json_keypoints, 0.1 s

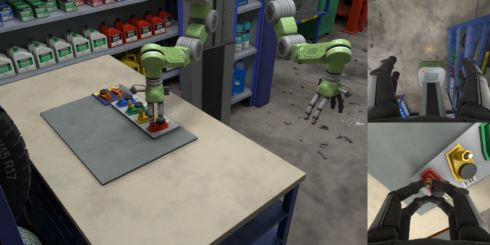R 287 -511 78, 0 0 -100, -87 50 0, 10, tips 18 -14 146, 18 12 146, -18 7 143, -18 -5 143. L 601 57 76, 0 0 -100, 0 -100 0, 126, tips 18 74 147, 18 -74 147, -18 -74 147, -18 74 147. Base. Camera 1335 -1005 826, -72 42 -55, 51 86 -1
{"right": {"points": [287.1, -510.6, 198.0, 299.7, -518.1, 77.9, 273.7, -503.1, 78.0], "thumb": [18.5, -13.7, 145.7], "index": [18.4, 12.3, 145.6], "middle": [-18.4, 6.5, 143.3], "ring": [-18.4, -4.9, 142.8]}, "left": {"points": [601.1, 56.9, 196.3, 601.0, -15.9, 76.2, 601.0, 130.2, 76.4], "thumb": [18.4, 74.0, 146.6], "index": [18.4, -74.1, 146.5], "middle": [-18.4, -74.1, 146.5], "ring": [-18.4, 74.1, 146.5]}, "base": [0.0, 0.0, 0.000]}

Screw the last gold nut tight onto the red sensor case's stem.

{"right": {"points": [293.3, -518.1, 197.0, 297.8, -526.5, 76.9, 287.9, -509.1, 77.0], "thumb": [18.0, -0.9, 140.7], "index": [18.4, -5.7, 137.6], "middle": [-18.4, -5.0, 138.4], "ring": [-18.4, 6.0, 137.8]}, "left": {"points": [601.0, 57.1, 196.1, 601.0, -15.9, 76.0, 601.0, 130.2, 76.1]}, "base": [0.0, 0.1, 0.000]}
